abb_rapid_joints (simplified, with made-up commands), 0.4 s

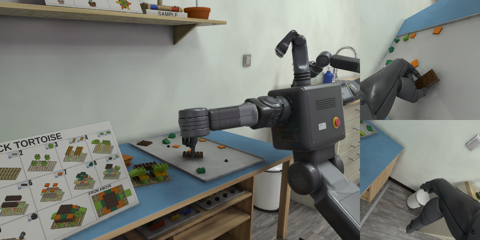R joints 68 123 -27 132 112 -66 24, 320 -388 1003, 0 0 -100, 100 0 0, 96, tips 15 -12 123, 21 106 124, 4 106 125, -13 107 122, -28 104 102. L joints 124 89 -123 126 87 -43 -5, 414 304 770, 0 0 -100, -75 66 0, 12, tips 15 -29 124, 14 -69 125, 6 -43 71, -10 -40 63, -21 -39 57. Torso joints 153. Base. Camera -657 1149 1254, 79 -57 -23, -58 -81 0
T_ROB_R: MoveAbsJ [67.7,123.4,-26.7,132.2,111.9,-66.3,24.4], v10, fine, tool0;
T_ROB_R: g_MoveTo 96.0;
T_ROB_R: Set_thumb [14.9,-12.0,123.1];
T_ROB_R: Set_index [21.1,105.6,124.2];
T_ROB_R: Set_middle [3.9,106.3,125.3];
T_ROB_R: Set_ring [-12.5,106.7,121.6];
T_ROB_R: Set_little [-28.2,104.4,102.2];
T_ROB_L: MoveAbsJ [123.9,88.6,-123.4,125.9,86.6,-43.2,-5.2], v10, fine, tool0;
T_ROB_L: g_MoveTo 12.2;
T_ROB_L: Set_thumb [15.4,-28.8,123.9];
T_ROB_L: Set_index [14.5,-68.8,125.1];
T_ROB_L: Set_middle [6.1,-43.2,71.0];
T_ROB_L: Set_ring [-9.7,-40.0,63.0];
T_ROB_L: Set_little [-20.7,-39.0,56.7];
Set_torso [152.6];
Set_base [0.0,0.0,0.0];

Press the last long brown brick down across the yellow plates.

T_ROB_L: MoveAbsJ [128.7,92.3,-115.5,126.4,94.2,-54.5,-6.7], v150, fine, tool0;
T_ROB_L: g_MoveTo 0.5;
T_ROB_L: Set_thumb [18.3,-59.9,111.2];
T_ROB_L: Set_index [20.6,-35.8,112.1];
T_ROB_L: Set_middle [6.1,-43.3,67.0];
T_ROB_L: Set_ring [-9.7,-40.1,59.4];
T_ROB_L: Set_little [-20.7,-39.4,53.4];
Set_base [-0.1,-0.1,0.0];
